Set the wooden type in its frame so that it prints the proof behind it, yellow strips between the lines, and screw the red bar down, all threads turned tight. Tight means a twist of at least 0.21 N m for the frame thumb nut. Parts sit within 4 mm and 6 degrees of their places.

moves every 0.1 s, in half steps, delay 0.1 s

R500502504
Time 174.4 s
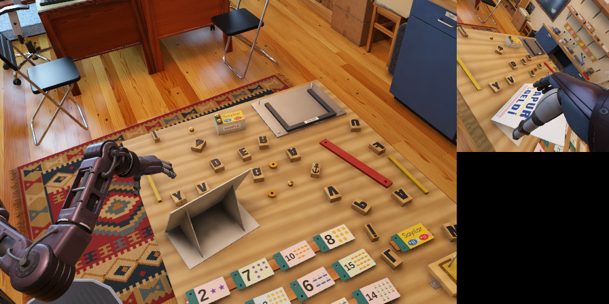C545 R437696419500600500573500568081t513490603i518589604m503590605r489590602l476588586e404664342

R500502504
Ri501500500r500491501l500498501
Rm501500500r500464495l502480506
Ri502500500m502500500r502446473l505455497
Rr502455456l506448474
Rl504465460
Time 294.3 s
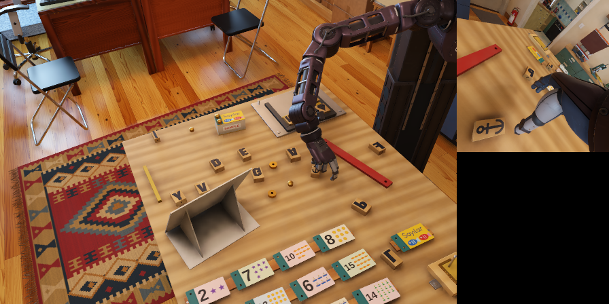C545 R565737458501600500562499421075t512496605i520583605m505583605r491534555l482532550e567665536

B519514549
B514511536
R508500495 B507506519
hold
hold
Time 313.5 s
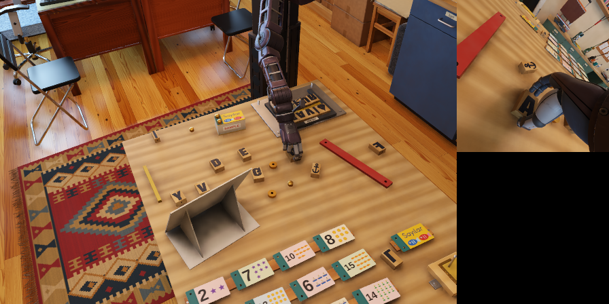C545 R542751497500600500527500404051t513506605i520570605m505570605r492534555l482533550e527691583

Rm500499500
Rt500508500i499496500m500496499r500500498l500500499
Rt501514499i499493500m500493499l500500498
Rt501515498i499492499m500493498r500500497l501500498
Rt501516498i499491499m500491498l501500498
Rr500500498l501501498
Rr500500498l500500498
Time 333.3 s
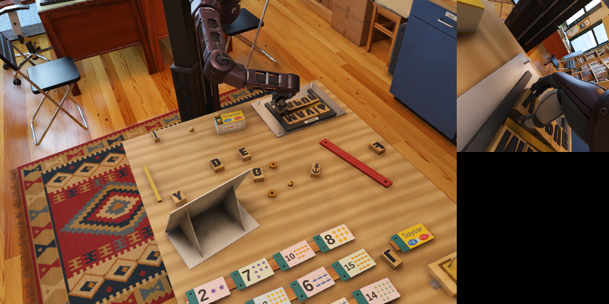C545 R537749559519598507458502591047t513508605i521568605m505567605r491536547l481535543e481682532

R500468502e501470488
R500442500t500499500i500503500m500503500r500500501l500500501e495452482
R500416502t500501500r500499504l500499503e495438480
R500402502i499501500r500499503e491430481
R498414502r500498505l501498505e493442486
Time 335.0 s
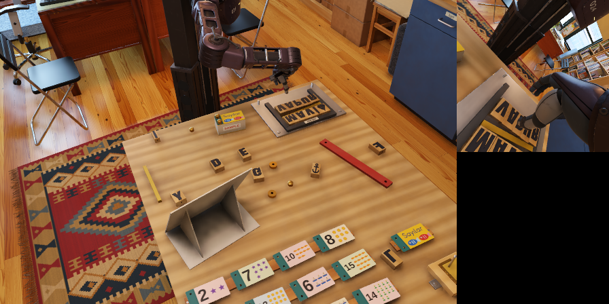C545 R537724559518598506464501593054t513506605i520573605m505572605r491534555l482533550e478664527

R492516497499526512500e480524503
R492516495499530512500e478522504
R489518491499534514500e472524504
R485518487499538516500e468524504
R483518481499542516500e464522505
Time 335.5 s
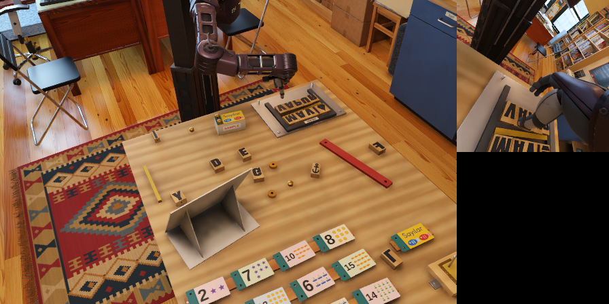C545 R535728557507600503489498599054t513506605i520573605m505572605r491534555l482533550e473671528

R478518477497548518500e460522507
R474516474498550522500e458518507
R470516468498552522500e456514507
R467514462496554522500e454508507
R463512459494556525500e453506509
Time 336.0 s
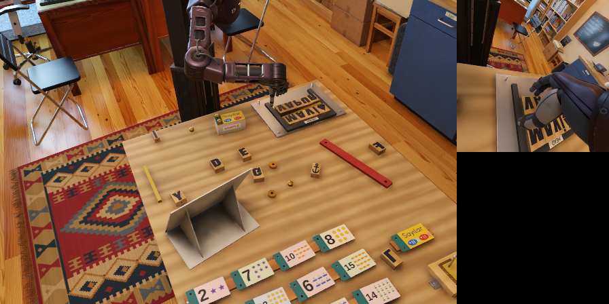C545 R529731551491600502529501596054t513506605i520573605m505572605r491534555l482533550e463677530

R461510457494556525500e455502509
R459508455494554525500e456494507
R459504453492554523500e456492507
R459500453489554521500e458488507
R459496455489552521500e462484507
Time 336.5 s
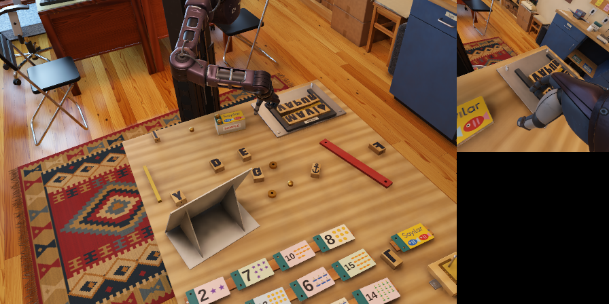C545 R516734537470595508575519564054t513506605i520573605m505572605r491534555l482533550e450678532

R461492453489550519500e464482507
R465492456489546517500e470480504
R469490458489542515500
R473488462491538513500
R476488468491534511500e484480501
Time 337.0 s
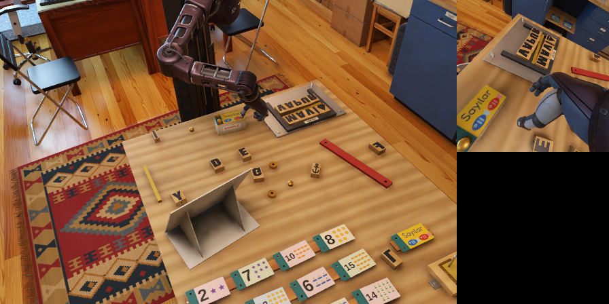C545 R506732526460590515590535526054t513506605i520573605m505572605r491534555l482533550e441673534

R480490471491530511500e484478501
R484490477493524509500e488482501
R489490481492520507500e492488501
R491494487494514504500e494490500
R495496492496510502500e496492500
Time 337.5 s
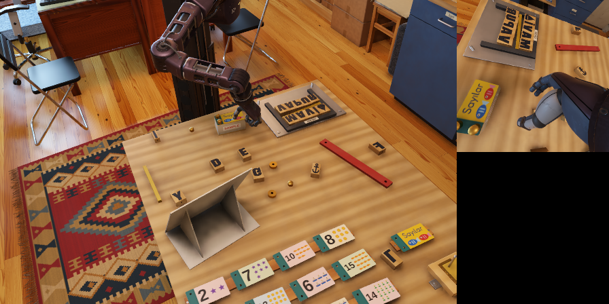C545 R499728517457588520589545495054t513506605i520573605m505572605r491534555l482533550e438669534

hold
R500500500
hold
hold
hold
R500504498500504500500
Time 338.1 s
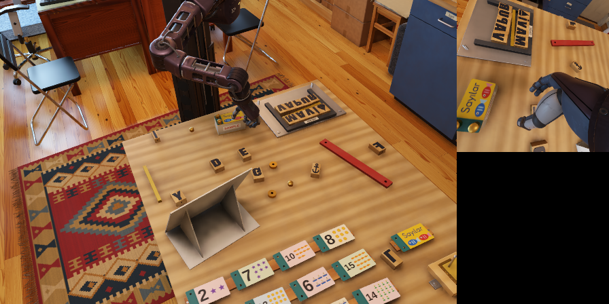C545 R498727516457588521589545490054t513506605i520573605m505572605r491534555l482533550e437668535

R495504484496516502500
R483506463490534507500
R470510442486554507500
R453514425482572507500
R433516411481590509500
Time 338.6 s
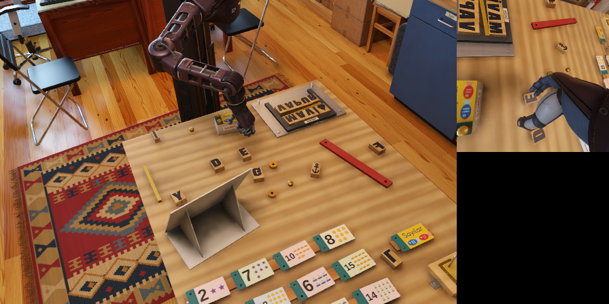C545 R494729506461588528579547460054t513506605i520573605m505572605r491534555l482533550e436670536

R411518402477606510500e481530519
R391518404472616508500e478534524
R369520411471620508500e478532526
R350520422469622508500
R339522439467622508500
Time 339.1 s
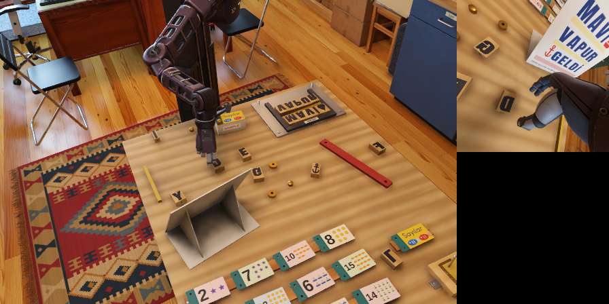C545 R465733481489593534499534406054t513506605i520573605m505572605r491534555l482533550e430678542

R337522462465612511500
R346518481467598510500
R363516496471586510500
R388512506475568512500
R418510510481548511500
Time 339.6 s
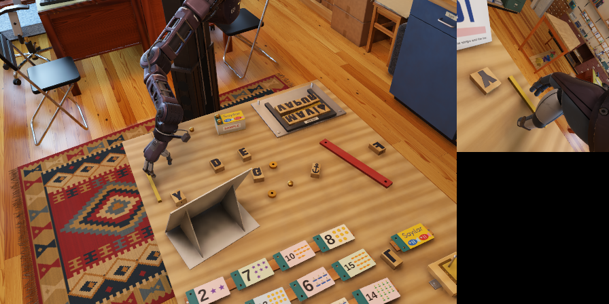C545 R425738472504600508419507441054t513506605i520573605m505572605r491534555l482533550e425685549

R453506509488528507500
R482504505
R498500502498504502500
hold
hold
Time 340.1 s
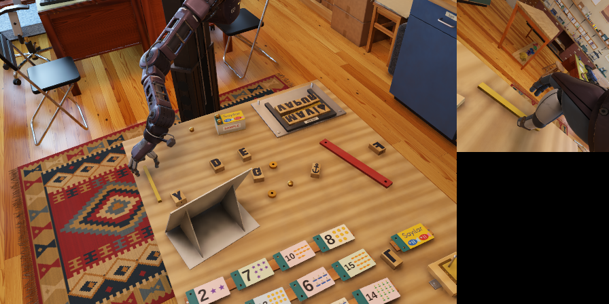C545 R416739473500600500410500457054t513506605i520573605m505572605r491534555l482533550e424687551

hold
hold
R504500500
R506500500
hold
R502500502
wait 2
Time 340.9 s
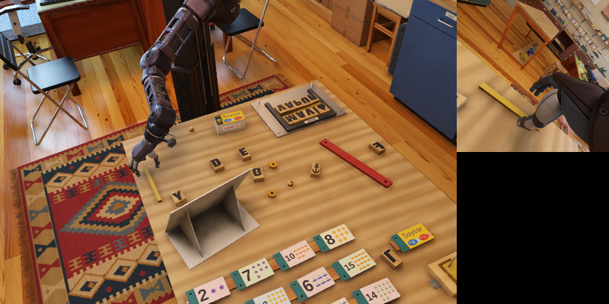C545 R416739473500600500410500457054t513506605i520573605m505572605r491534555l482533550e424687551

R504522500t500505500i500495500m500495500e501490492
R504542498e507488487
R502550496m500495500
R504548496t500504500i500495500m500495500
R504544498t500504500i500495500m500495500
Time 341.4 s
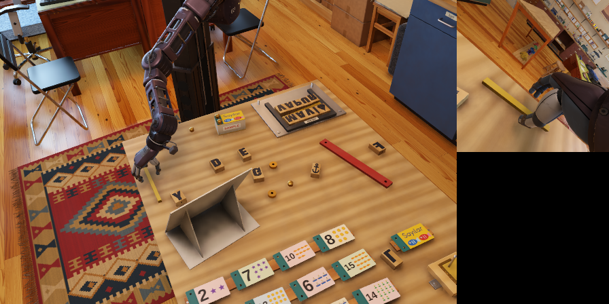C545 R417748472500600500410500457045t513510605i520568605m505567605r491534555l482533550e426686549

R504536498t500504500i500495500m500495500
R504520500t499504500i500495500m500495500
Rt499504500i500494500m500495500
Rt500504500i500495500m500495500
Rt500504500i500494500m500495500
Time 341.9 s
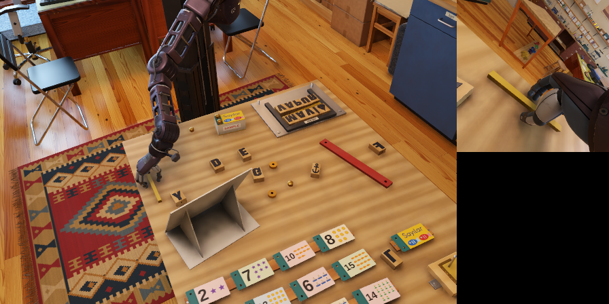C545 R417754472500600500410500457031t512516605i520560606m505559605r491534555l482533550e431689547

Rt500505500i500494500m500495500
Rt500505500i500494500m500495500
Rt500505500i500494500m500495500
Rt500505500i500494500m501495500
Rt500505500i500494500m501495500
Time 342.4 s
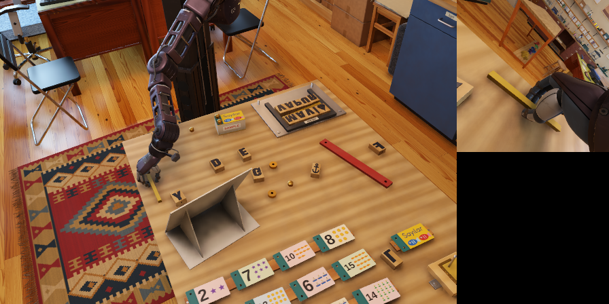C545 R417754472500600500410500457017t513522605i520551606m505552605r491534555l482533550e431689547

Rt500505500i500494500m500495500
Rt500505500i500494500m500495500
Rt500501500i500498500m500495500
Rt500506498i499496498m500498499
Rt501512496i498494497m499496497r500500498l500501499
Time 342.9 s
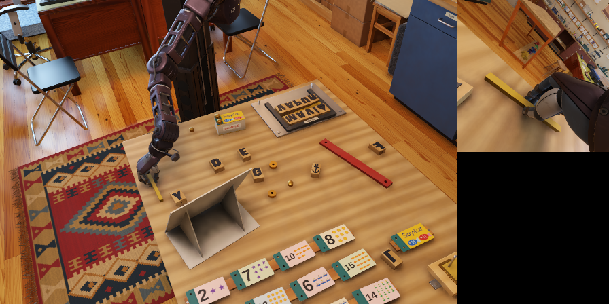C545 R417754472500600500410500457009t513525605i521546607m506547606r491534555l482533550e431689547

Rt502518494i498492496m499495496l501500498
Rm499494496r500500497
R502488502i498491497m500493497l501500498
R502466502r500500498l501500498
R500440500r500500498
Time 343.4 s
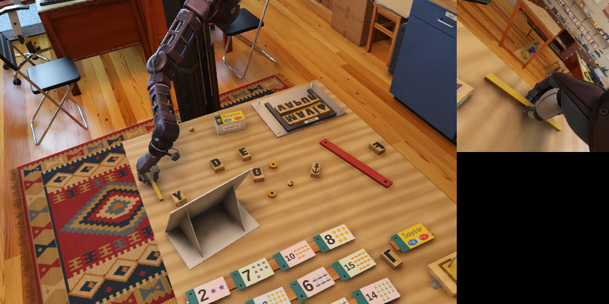C545 R417752472500600500410500457007t512527604i520546606m505547605r492534553l482533547e430689547

R500418502r500500498l500500498e464446497
R502416502e466442496
R504434502r500500498l500500498e478458498
R504460500e490472495
R504482500
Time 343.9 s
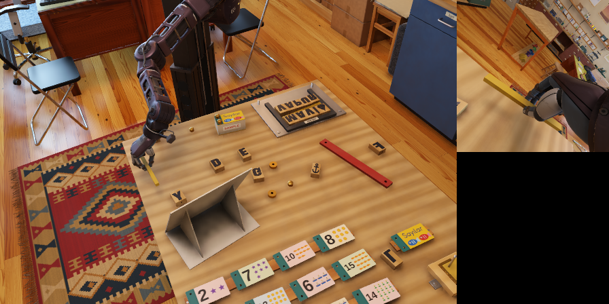C545 R417733472500600500410500457007t512526604i520546606m506547605r492533550l482533545e422679548

Rr500501498l500501499
hold
hold
hold
R515502513502484500500
R532502526502468500500
